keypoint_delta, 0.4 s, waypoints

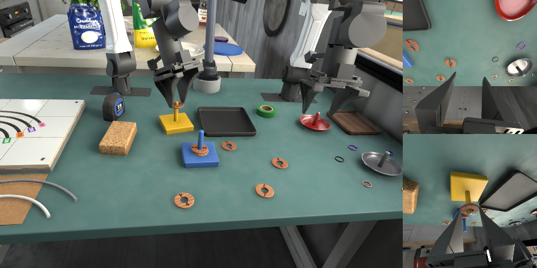R -45 313 626, 34 88 -34, 72 -1 70, 39. L 293 267 536, -2 97 -23, 99 -1 -12, 58. Camera 391, 4 55 83, 100 -7 0

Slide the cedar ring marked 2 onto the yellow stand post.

R497528503513494501499494487 L499500500501500498501500499
